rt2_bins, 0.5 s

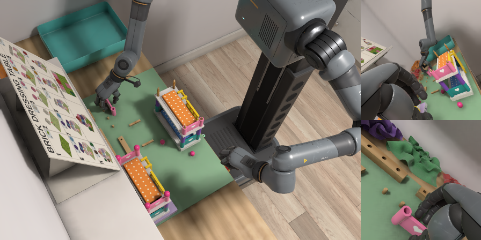R 626 -213 43, 0 0 -100, 100 9 0, 30, tips 17 23 124, 26 70 124, 6 70 125, -13 40 66. L 395 309 247, 12 -32 -94, -36 87 -34, 22, tips 17 -28 124, 25 -67 124, 6 -66 124, -13 -40 66. Base. Camera 860 647 1415, -29 -41 -86, -87 49 6

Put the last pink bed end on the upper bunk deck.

0 129 128 129 128 128 128 205 128 133 128 128 125 127 128 123 128 128 128 128 128 128 128 128 128 128 196 128 128 128 128 128 128 128 128 128 128 128 128 128 128 128
